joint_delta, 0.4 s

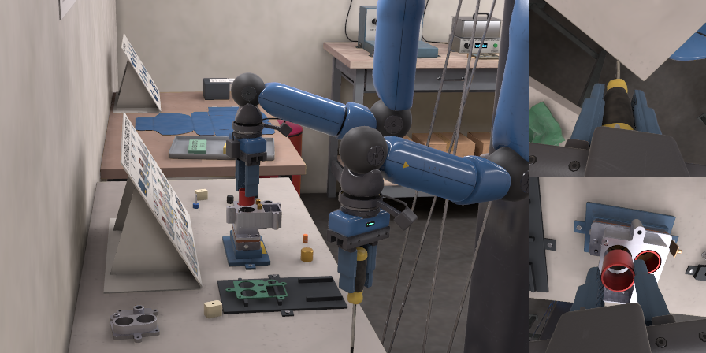R joints 23 -7 115 0 -108 -25, 362 -336 164, 0 0 -100, 3 -100 0, 35. L joints 0 -1 112 0 -110 -78, 420 216 177, 0 0 -100, -98 -20 0, 29. Torso joints 845. Base. Camera 1120 1278 746, -42 -86 -30, -90 44 2

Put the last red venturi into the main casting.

R500495472500533505496 L500500500500500500471 B500500500
